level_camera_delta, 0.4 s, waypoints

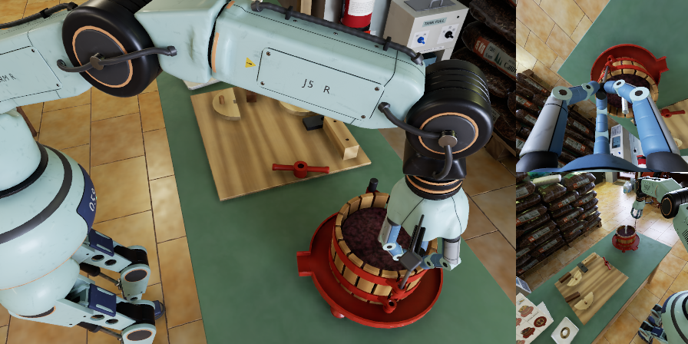R 213 482 275, 15 99 -6, -51 13 85, 11, tips 0 -13 146, 11 6 146, -13 7 146. Base. Camera 1491, -2 74 67, 100 3 0

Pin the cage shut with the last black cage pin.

R500529501500500500489t500509496i489494494m512493493
